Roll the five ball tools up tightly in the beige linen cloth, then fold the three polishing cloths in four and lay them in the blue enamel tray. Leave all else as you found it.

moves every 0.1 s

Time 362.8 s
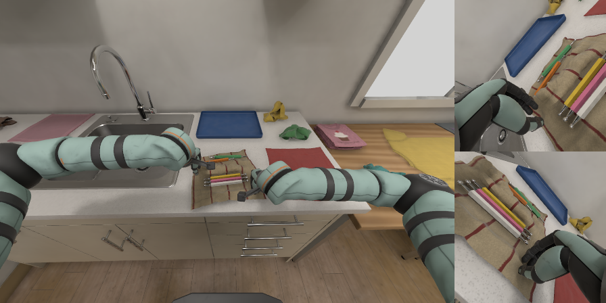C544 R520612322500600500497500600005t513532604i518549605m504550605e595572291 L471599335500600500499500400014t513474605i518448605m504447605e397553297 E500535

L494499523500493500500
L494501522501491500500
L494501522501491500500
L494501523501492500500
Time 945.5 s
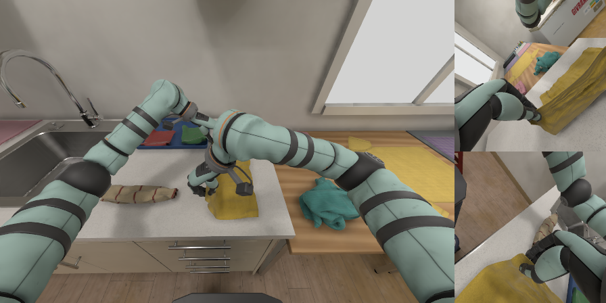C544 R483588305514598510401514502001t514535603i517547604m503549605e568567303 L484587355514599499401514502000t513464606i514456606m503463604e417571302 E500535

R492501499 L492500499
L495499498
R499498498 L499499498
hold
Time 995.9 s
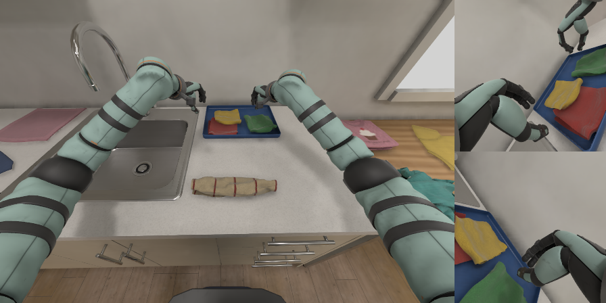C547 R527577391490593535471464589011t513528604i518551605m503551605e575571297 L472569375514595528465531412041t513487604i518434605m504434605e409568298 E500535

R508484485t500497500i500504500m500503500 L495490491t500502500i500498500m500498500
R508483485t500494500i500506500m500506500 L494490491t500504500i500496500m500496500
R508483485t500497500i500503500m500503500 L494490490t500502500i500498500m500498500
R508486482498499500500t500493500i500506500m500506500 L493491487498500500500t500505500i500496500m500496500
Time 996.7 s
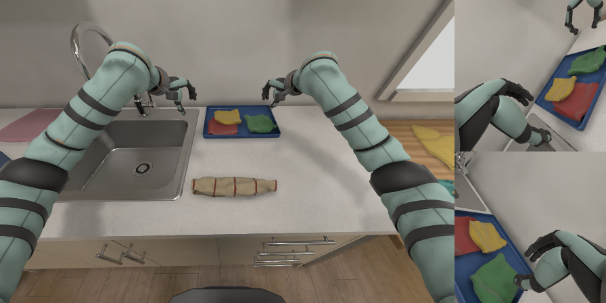C547 R534567376490595529469469590033t513517604i518563605m503563605e587569293 L465563365513596524464527411055t513495604i518427605m503427605e401564295 E500535

R509489479495498500500t500497500i500502500m500502500 L490492484497501500500t500502500i500498500m500498500
R509489479495498500500t500492500i500507500m500507500 L490492483t500505500i500495500m500495500
R510488479496498500500t500497500i500502500m500502500 L490492483497501501500t500503500i500498500m500498500
R510489479496498500500t500493500i500507500m500507500 L490492483497501501500t500505500i500495500m500495500
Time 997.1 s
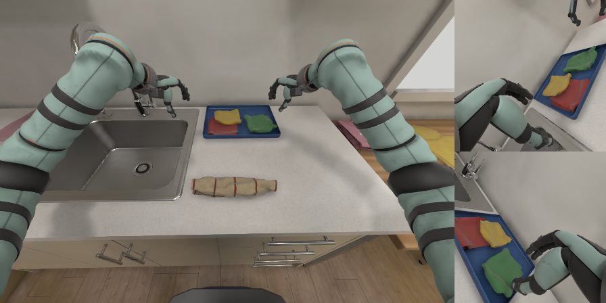C547 R538562367489597523467474591045t512510604i518568605m503568605e593566291 L461560358513597520463524410064t512499605i518422605m503422605e395562292 E500535

R510489480495498500500t500498500i500502500m500502500 L490491484497500500500t500503500i500498500m500497500
R509489480495498501500t500493500i500506500m500506500 L490492484497500500500t500505500i500496500m500495500
R509489479496498501500t500498500i500501500m500501500 L490493484497501500500t500503500m500497500
R508492478497498500500t500494500i500506500m500506500 L491494483497501500500t500504500i500496500m500496500
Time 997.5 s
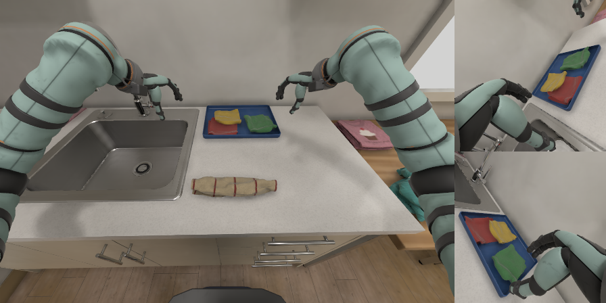C547 R542558358487598517464480591055t512505604i518573605m503573605e599562287 L456557352513598516462520410074t512504604i518418606m503418605e390558288 E500535

R507494479497499500500t500498500i500502500m500502500 L492495483498501500500
R506495479497499500500t500493500i500507500m500507500 L492496484498501500500t500503500i500497500m500497500
R505495479t500498500i500501500m500502500 L493496484498501500500t500502499i500498499m500497500
R505495479498499500500t500494500i500506500m500506500 L493496483498501500500t500503499i500497499m500497500
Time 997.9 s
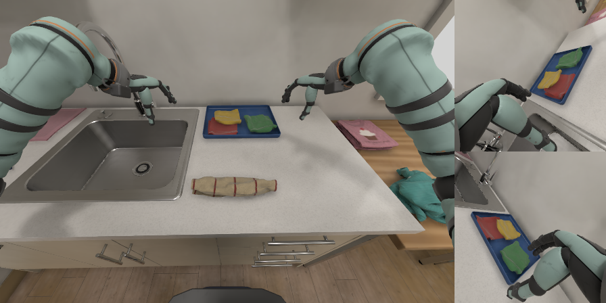C547 R545556348487598513463483591065t512500604i518578605m503578605e605560283 L452556344513598513461517410081t512508604i518415606m503413605e384556284 E500535

R506495479498499500500t500498500i500502500m500502500e509497492 L493496483497500500500i500497499m500496500
R506495479498500500500t500493500i500507500m500507500e508497492 L493496483497500501500
R506496478497499499500t501498500i500502500m500502500 L493496483498501501500
R505496478t501494499i500506499m500507500 L493496483498501500500
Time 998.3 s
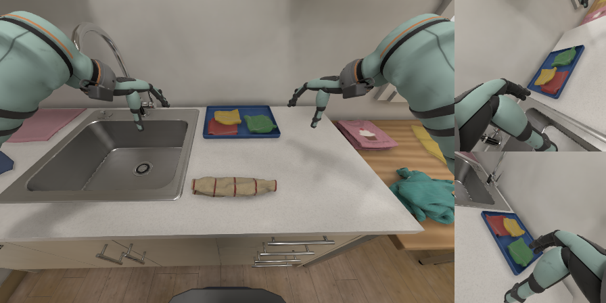C547 R547555339488599510461486591076t513495604i518584606m503584605e610558278 L449555337513599510460514410081t512510603i518411604m503410605e380553280 E500535

R505495479498499500500t500495499m500506500 L493496484498501500500
R506495479497500500500t500495499 L493496484498501500500
R506495479497500500500 L493496483498501500500
R506495478498499500500i499501500 L493496483498500500500
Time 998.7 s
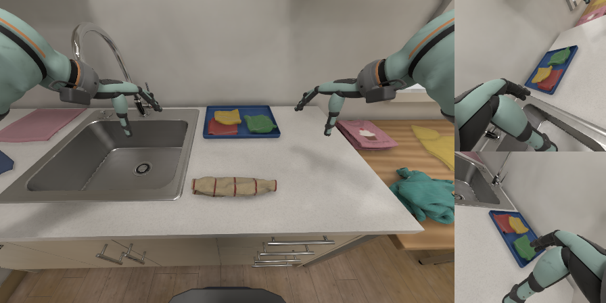C547 R549554331487599507461489592080t513489603i518589604m503589605e615554272 L446554331513599507459512410081t512510603i518411604m503410605e375551274 E500535

R505496480498499500500 L493496485498500500500
R503497488e503500496 L496497490
R501498496 L499498496
hold
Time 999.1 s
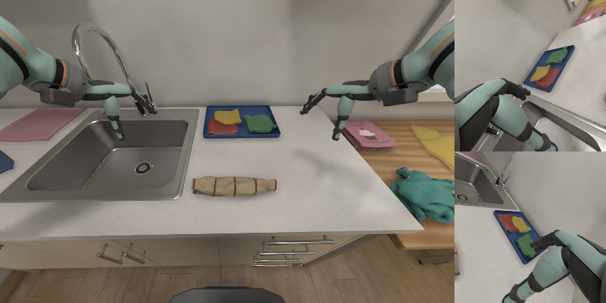C547 R551553325487599505461490591080t513489603i517588605m503589605e618553269 L444553327513599505459510409081t512510603i518411604m503410605e373549271 E500535

hold
hold
hold
R500498498
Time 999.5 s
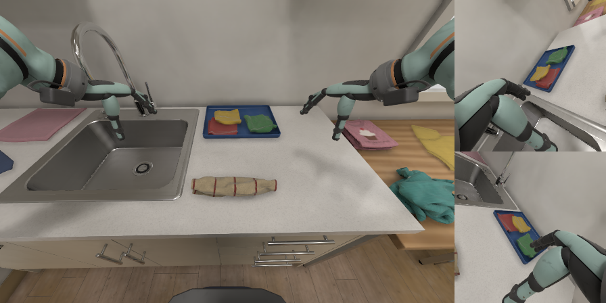C547 R551553325487599505461490591080t513489603i517588605m503589605e618553269 L444553326513599505459510409081t512510603i518411604m503410605e373549271 E500535

hold
hold
hold
hold
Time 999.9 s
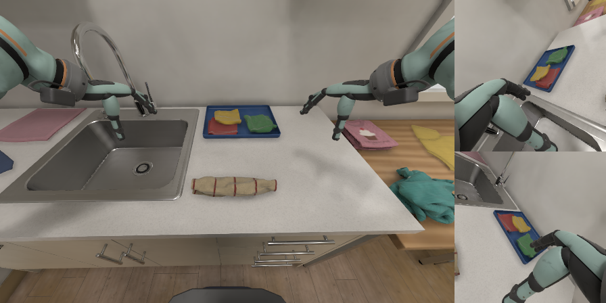C547 R551553325487599505461490591080t513489603i517588605m503589605e618553269 L444553327513599505459510409081t512510603i518411604m503410605e373549271 E500535

hold
hold
hold
hold
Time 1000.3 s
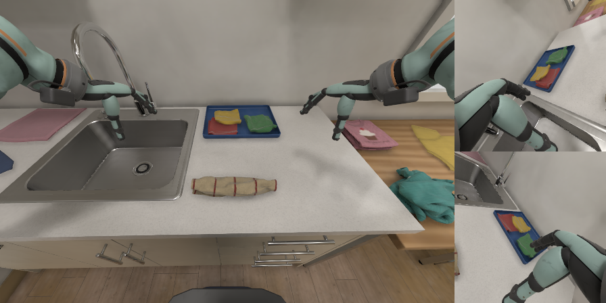C547 R551553325487599505461490591080t513489603i517588605m503589605e618553269 L444553327513599505459510409081t512510603i518411604m503410605e373549271 E500535

done
